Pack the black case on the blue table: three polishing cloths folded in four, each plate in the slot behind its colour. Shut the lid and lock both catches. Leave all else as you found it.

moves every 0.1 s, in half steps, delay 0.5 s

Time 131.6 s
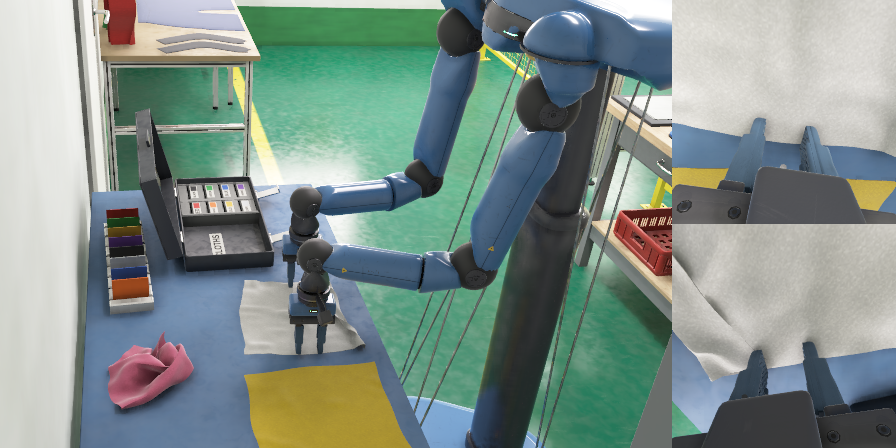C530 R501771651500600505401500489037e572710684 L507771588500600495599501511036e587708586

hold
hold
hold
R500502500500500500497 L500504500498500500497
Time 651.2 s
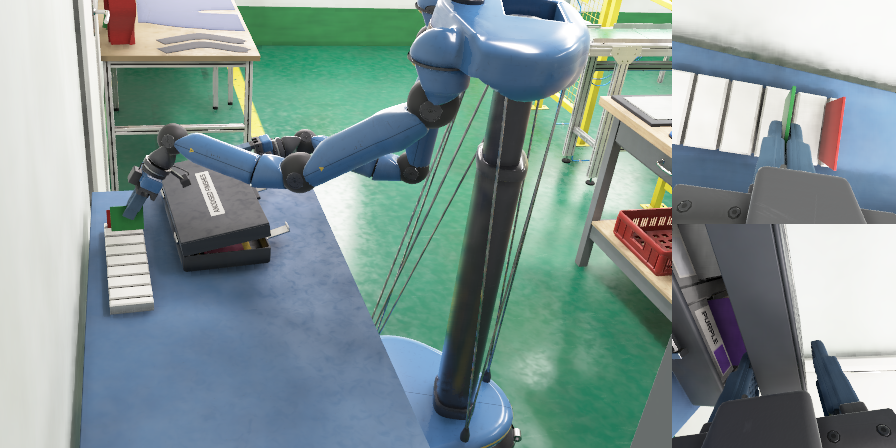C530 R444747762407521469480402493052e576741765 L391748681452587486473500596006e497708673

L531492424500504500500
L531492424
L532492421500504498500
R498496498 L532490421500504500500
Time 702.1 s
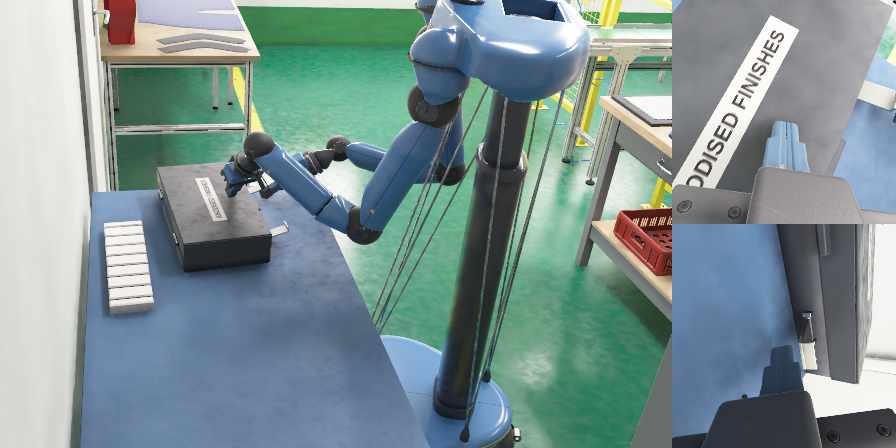C530 R475763757418550473452413485000e602739762 L450748720466582547581500559000e537736668

R481500494
R483500494
R489500495
R492500499
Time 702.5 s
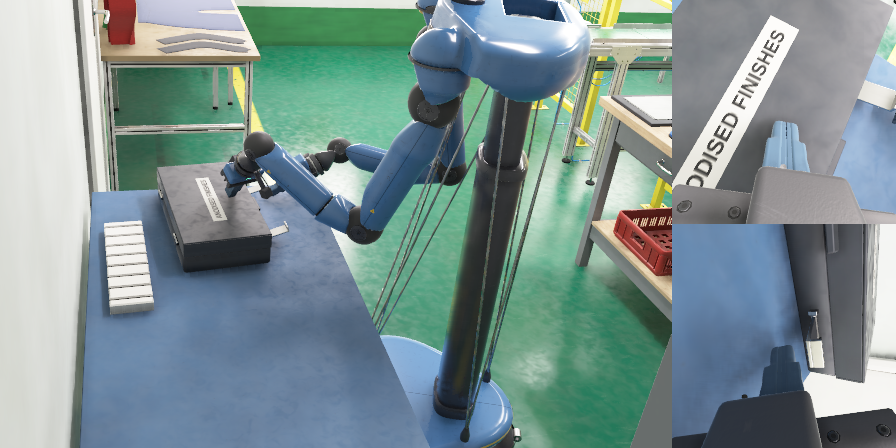C530 R475765757418550473452413485000e602739762 L450748720466582547581500559000e537736668

hold
R498500500
hold
hold
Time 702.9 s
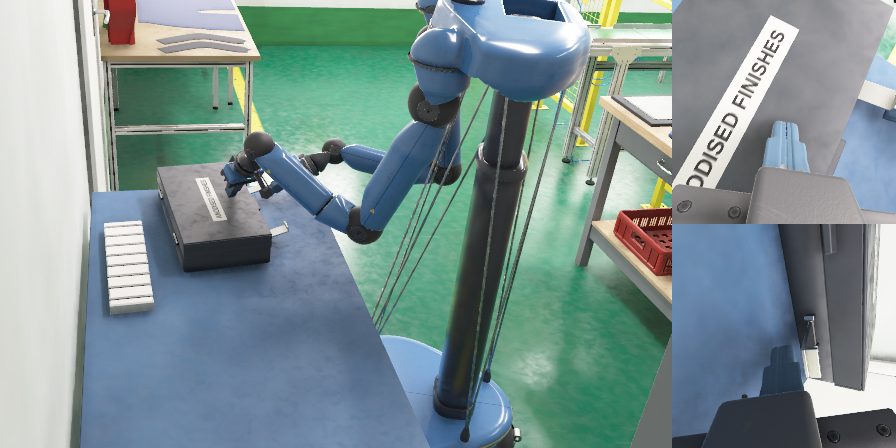C530 R471766756418550473452414485000e599740763 L450748720466582546581500559000e537736668

hold
hold
R498502500
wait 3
R500498500
R500496500
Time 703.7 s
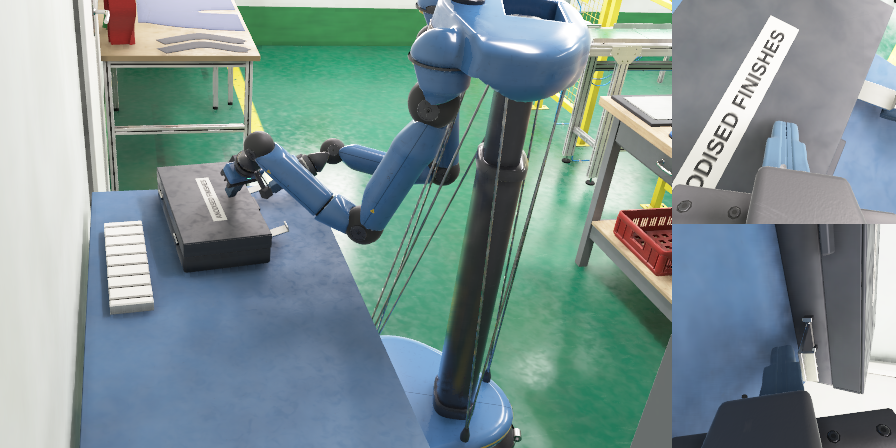C530 R470766755418550473452414485000e598740763 L450748720466582546581500559000e537736668

R500492500
R498488500
R496484501
R494482499
R492482497
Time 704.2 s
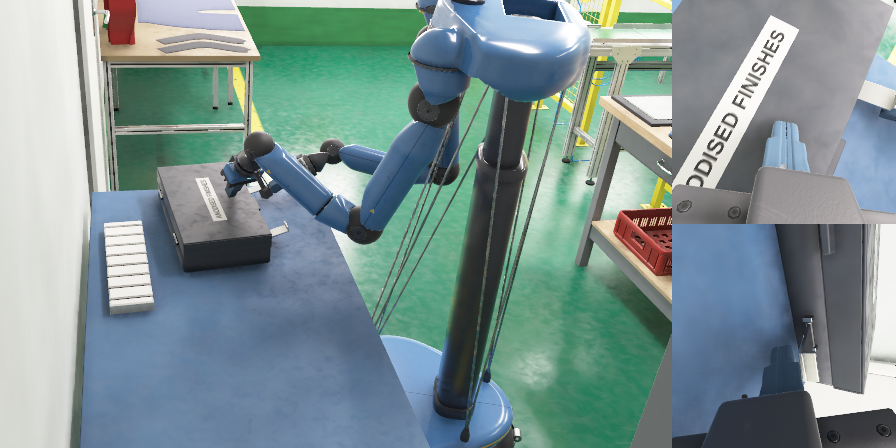C530 R470765755418550473452414485000e598740763 L450748720466582546581500559000e537736668

R492484497
R490484497
R488486498
R488486498
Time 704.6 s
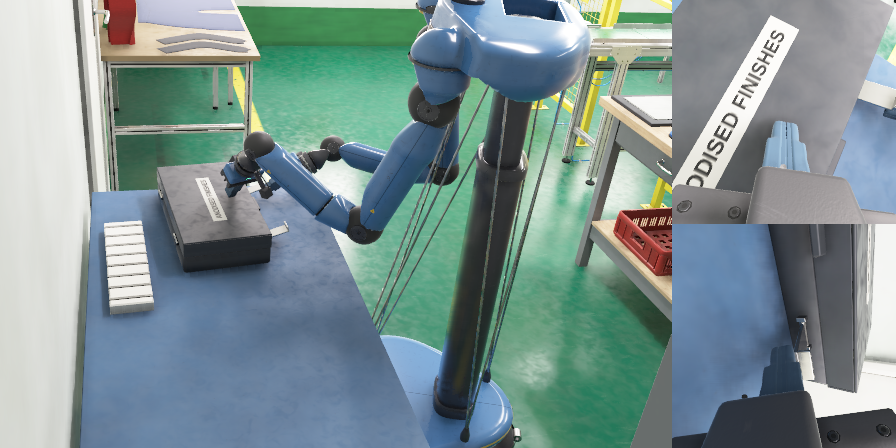C530 R470763755418550473452414485000e597740763 L450748720466582546581500559000e537736668

R485488496
R485490496
R485492496
R485492496
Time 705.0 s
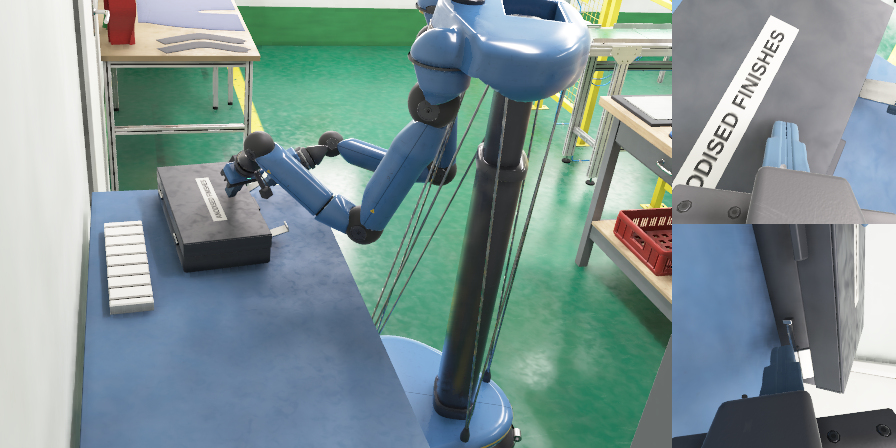C530 R468759755418550473452414485000e595740763 L450748720466582546581500559000e537736668

R487494496
R487496496
R488496498
R488498498
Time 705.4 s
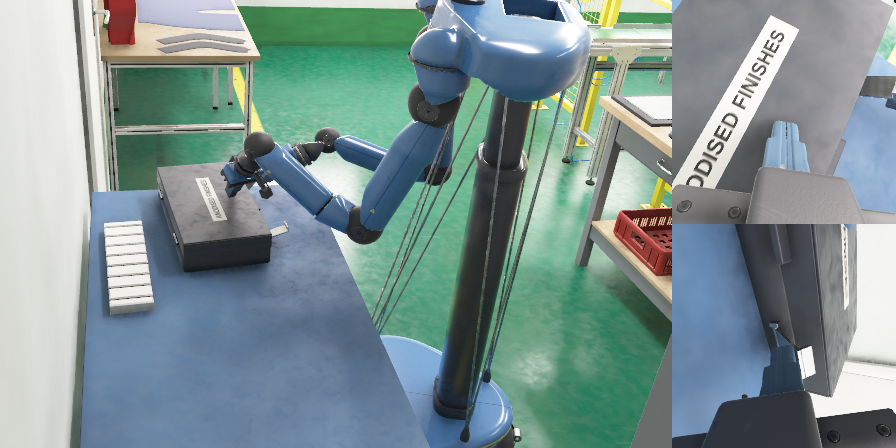C530 R465756754418550473452414485000e592741764 L450748720466582546581500559000e537736668

R490498497
hold
hold
hold
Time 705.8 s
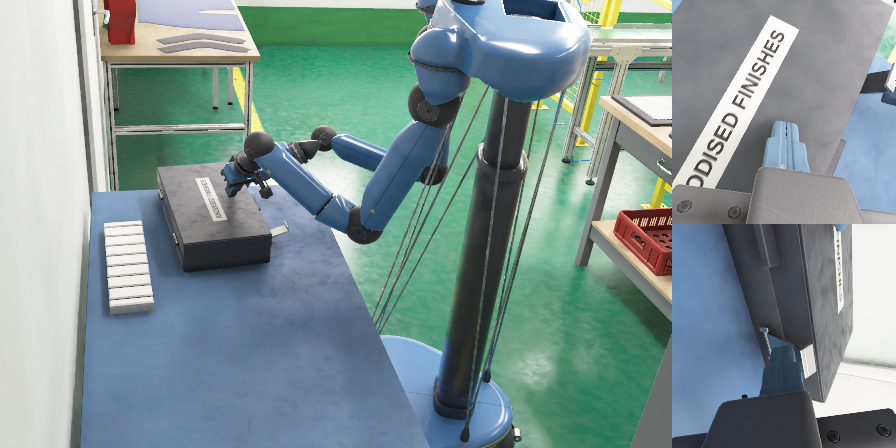C530 R463755753418550473452414485000e589741764 L450748720466582546581500559000e537736668

R496500499
R492500499
R490500497
R490500497
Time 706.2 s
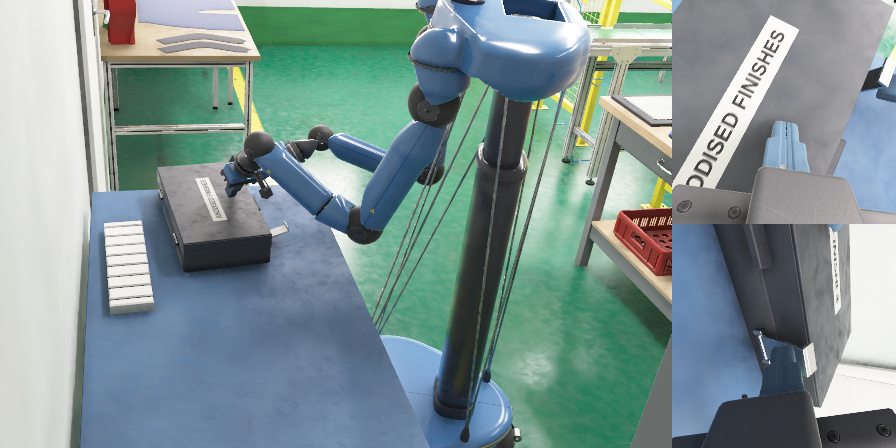C530 R461754752418550473452414485000e587741764 L450748720466582546581500559000e537736668

R492500497
R494498497
R494498499
R494500499
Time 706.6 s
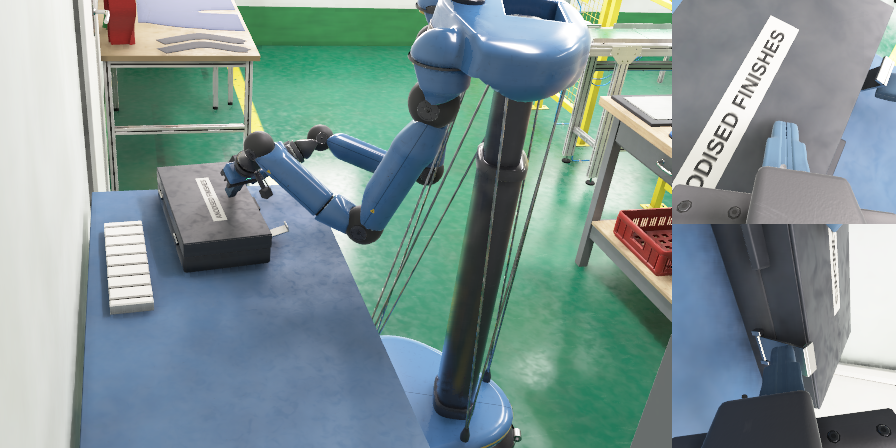C530 R460754752418550473452414485000e586741764 L450748720466582546581500559000e537736668

hold
hold
hold
R496500501
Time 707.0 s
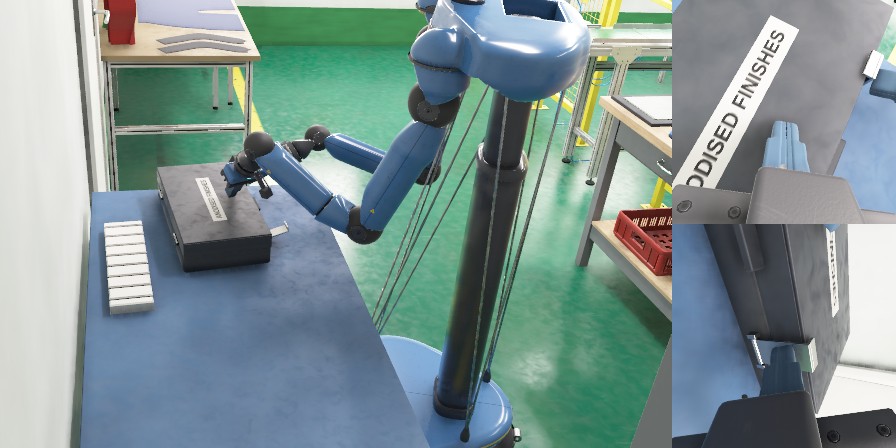C530 R458754751418550473452414485000e584741765 L450748720466582546581500559000e537736668

R494500499
R494502499
R494502499
hold
hold
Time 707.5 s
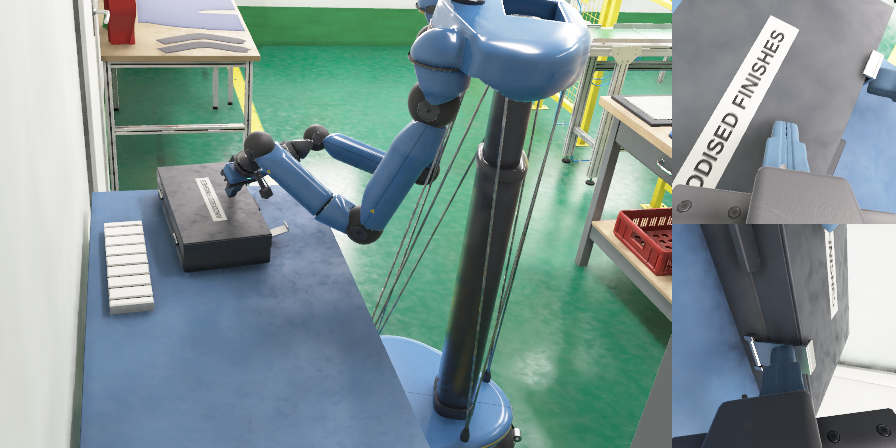C530 R458754751418550473452414485000e584741765 L450748720466582546581500559000e537736668

hold
R504498501 L502494500
R515494504 L504478499
R521480505502500498500 L511466495496500502500
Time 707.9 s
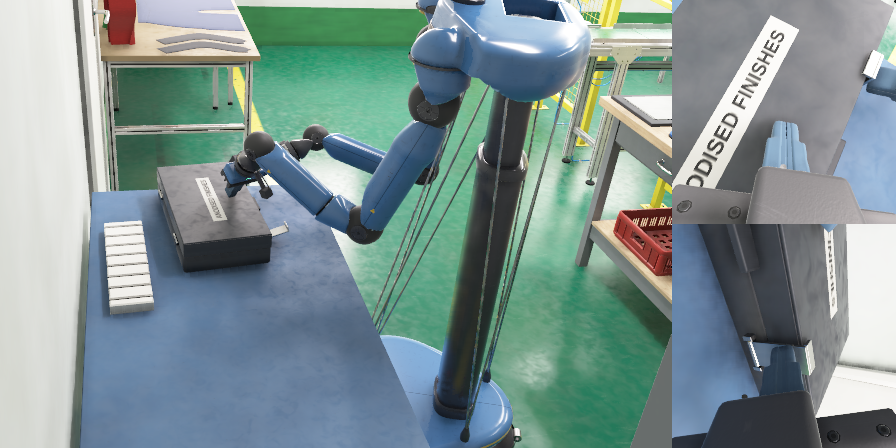C530 R457754751418550473452414485000e583741765 L450748720466582546581500559000e537736668

R519466504501500496500 L525468489491502507500
R510460499501500496500 L536484485484502514500
R501458492503500494500 L538500485478504519500
R490462485503500492500 L538508485476504519500
R482472482503500492500 L538508483476504519500
R475484475503500492500 L540506483474504521500
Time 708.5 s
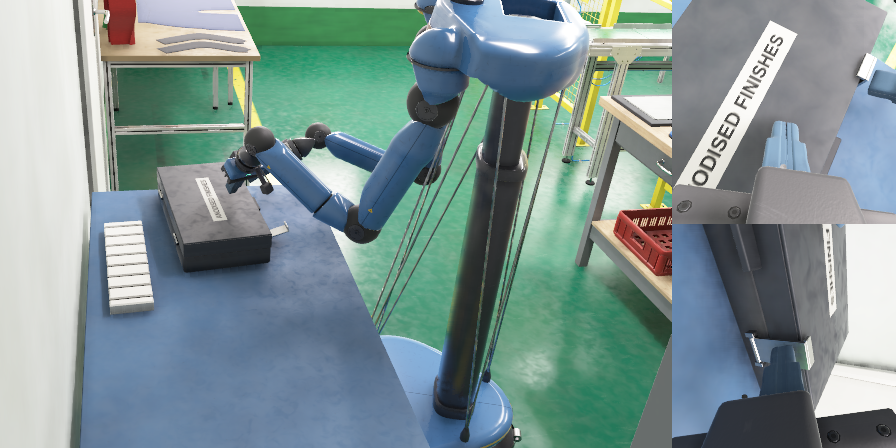C530 R459752752418551473451414484000e585741764 L451744719465582545581501559000e536736669

R470494470503500492500 L540506485474504521500
R467498466503500492500 L540508485476504519500
R467502466501500494500 L540506485476504519500
R470508470501500494500 L540506483476504519500
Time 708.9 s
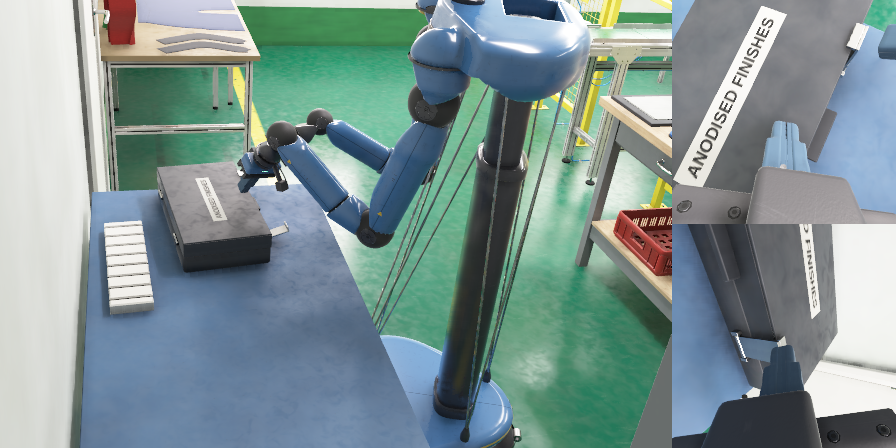C530 R460743750421555474447417483000e580741765 L459743716456583534581521555000e545738668

R472516473501500494500 L540506483476504521500
R479518476 L540506485476504521500
R486514484 L540504485476504519500
R493514493502498500500 L540504485474504519500
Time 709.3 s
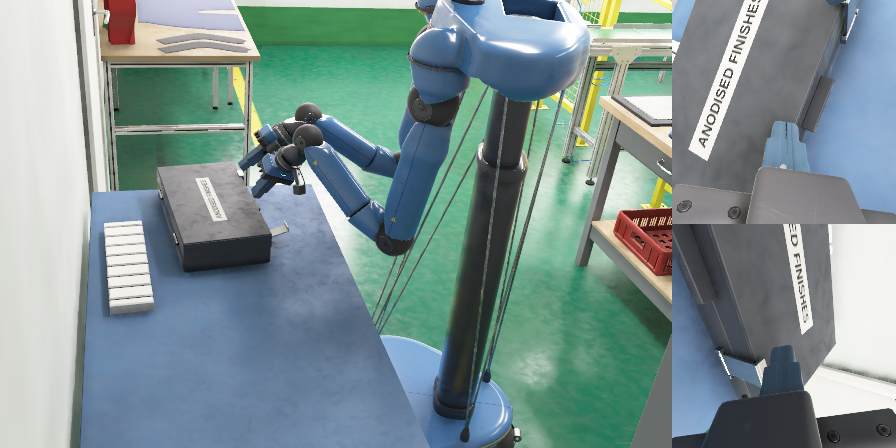C530 R454741744425561476442421481000e569741764 L468744712444580520577543547000e557741664

R498514498 L540504485474504521500
R500512500500500500500 L540504485476504519500
R500512500 L541504487476504519500
R500510500 L539506487476504519500
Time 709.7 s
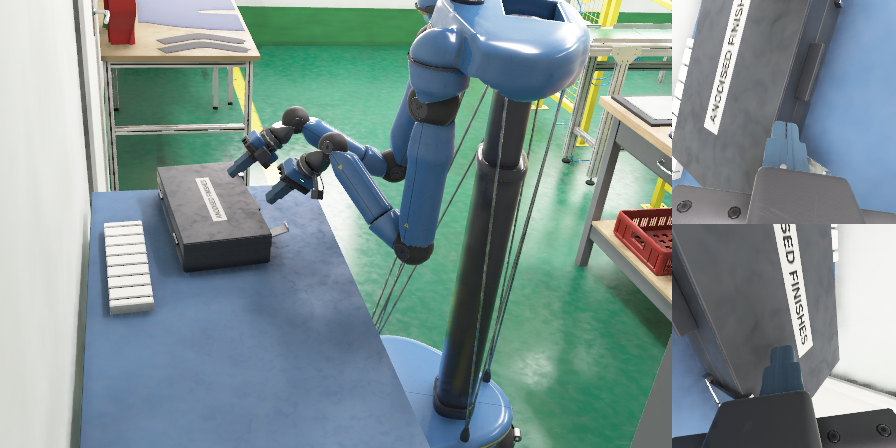C530 R447744738427564476439423481000e562740762 L477745708432573507570562535000e568741656

R500508500 L537512487478504519500
R500508500 L528532494
L514552500496500502500
L506562503
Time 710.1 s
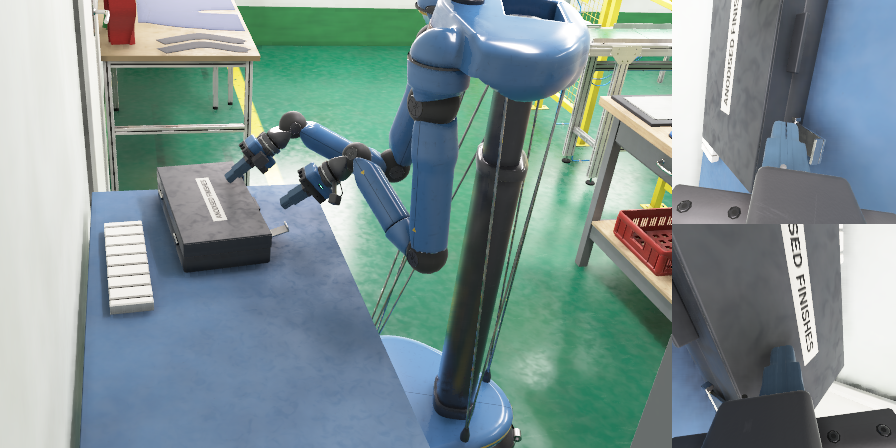C530 R446747737427564476439423480000e562740762 L487746705421561497560578519000e575740646

L504562501
L500550500
L494538499
L487524496
